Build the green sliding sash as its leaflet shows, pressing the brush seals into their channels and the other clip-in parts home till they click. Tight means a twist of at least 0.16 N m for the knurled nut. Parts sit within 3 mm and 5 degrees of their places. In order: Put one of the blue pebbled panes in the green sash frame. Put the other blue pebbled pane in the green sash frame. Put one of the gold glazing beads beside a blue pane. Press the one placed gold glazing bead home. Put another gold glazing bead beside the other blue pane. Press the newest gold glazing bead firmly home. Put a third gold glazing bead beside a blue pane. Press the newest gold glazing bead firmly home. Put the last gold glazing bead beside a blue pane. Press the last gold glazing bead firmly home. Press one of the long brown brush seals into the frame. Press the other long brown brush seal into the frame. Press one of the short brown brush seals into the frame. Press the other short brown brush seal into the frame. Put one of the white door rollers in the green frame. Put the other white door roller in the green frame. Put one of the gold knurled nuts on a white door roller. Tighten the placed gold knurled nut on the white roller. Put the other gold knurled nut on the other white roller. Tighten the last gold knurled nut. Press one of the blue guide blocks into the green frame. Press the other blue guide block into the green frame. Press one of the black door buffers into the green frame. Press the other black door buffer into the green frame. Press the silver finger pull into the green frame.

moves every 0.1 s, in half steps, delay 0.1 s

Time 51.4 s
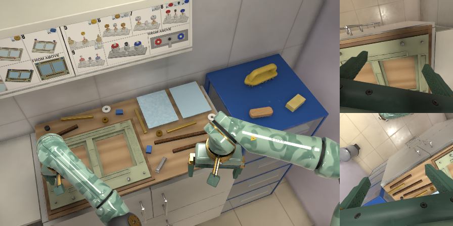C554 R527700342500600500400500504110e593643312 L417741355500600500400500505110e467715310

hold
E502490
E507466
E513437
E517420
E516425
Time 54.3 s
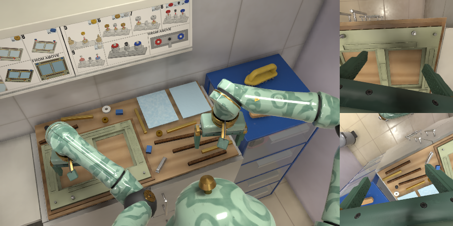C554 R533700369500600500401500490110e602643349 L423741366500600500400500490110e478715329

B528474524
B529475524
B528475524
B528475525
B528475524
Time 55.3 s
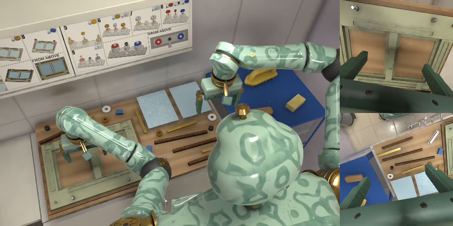C554 R535700402500600500404500473110e607643394 L427741380500600500404500473110e488715353

B521481518
B519483517
B517485515
B515487512
B512488510
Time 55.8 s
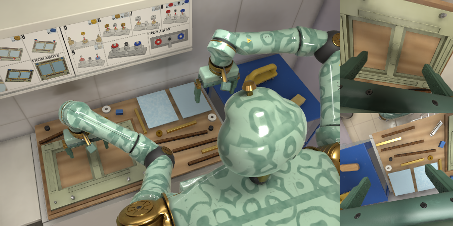C554 R534700413500600500405500467110e607643409 L428741385500600500405500468110e491715362

B510490509
B508493507
B505496505
hold
hold
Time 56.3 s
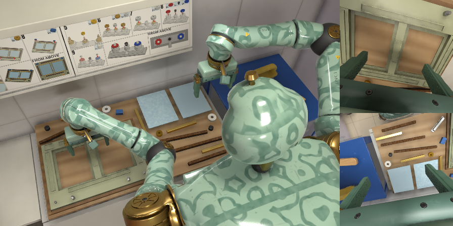C554 R534700417500600500406500465110e606643415 L428741387500600500406500466110e491715365

hold
hold
hold
R500502500 L500502500
R500510500e500504500 L501510498e500510503
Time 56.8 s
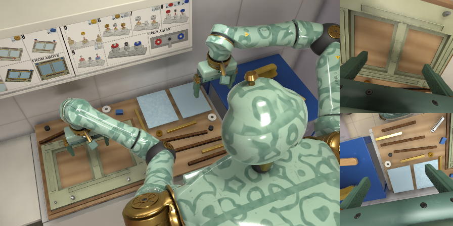C554 R534700417500600500406500465110e606643415 L428741387500600500406500466110e491715365

R500522500e499512502 L501522498e503520507
R501524498e499516502 L500526500e503526507
R501514498 Le499516504
hold
hold
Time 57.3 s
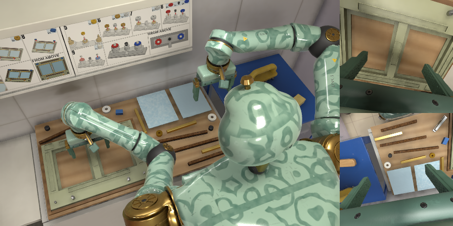C554 R534704417500600500406500465110e607646415 L428745387500600500406500466110e492720366

hold
R500500500
hold
hold
Re498502499 Le498506506
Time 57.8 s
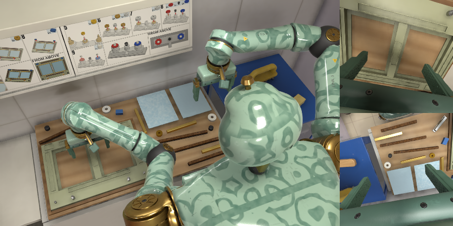C554 R534704417500600500406500465110e607646415 L428746387500600500406500466110e491720366

hold
Re500506500 L498500499e498508506
Le498502503
hold
hold
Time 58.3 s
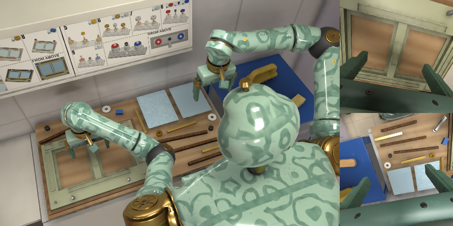C554 R534704417500600500406500465110e607646415 L428745387500600500406500466110e491721367

hold
hold
L498498499
L494494498499502504500
L487486498500508510500
L477476498500512517500
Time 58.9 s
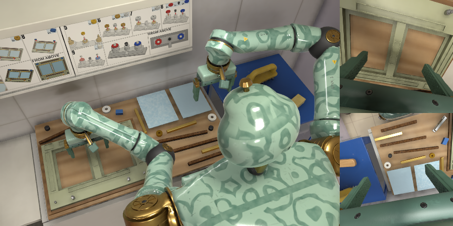C554 R534704417500600500406500465110e607646415 L426744387497600500405497468110e490722366

L468464499500516524500e489508495
L463452500499522532500e487510493
L459440502497528538500e484514491
L456430506496532544500e481520486
L460418511495536551500e476522482
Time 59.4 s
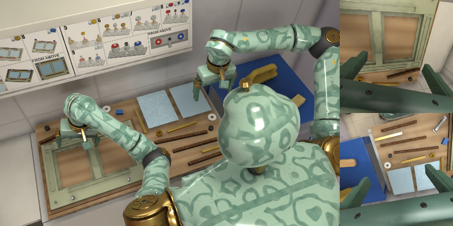C554 R534704417500600500406500465110e607646415 L416731387467594501406467489110e487725364

L467406518492542559500e476526478
L479396529490546565500e475528477
L495388541488550568500e471528472
L516388549487554572500e466532465
L538400557488554571500e454536457
